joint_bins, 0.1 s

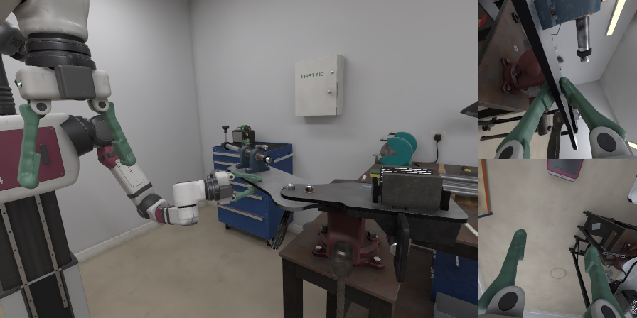R joints 110 4 11 -156 115 -156, 526 27 1307, 0 0 -100, 0 100 0, 100. L joints 8 18 99 -62 -62 -18, 475 471 1145, 56 83 0, 0 0 100, 9. Torso joints 882. Camera 887 -69 1374, -65 73 -22, 76 65 -6

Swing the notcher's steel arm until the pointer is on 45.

124 128 137 128 133 130 255 125 132 129 132 132 129 1 128
